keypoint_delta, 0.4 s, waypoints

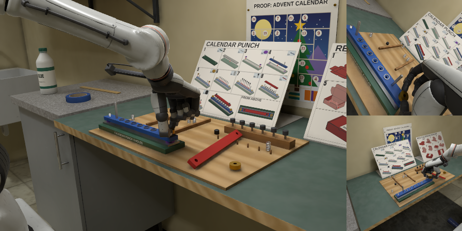R -20 314 899, 2 100 3, 42 -4 91, 8, tips 19 45 154, 30 85 157, 9 63 98, -14 59 88, -31 58 80. Base. Camera 1229, -1 28 96, 100 5 0

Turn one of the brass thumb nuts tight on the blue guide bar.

R500500500496501495501501503t506495499i495505499m500500500l500500500 B500500500
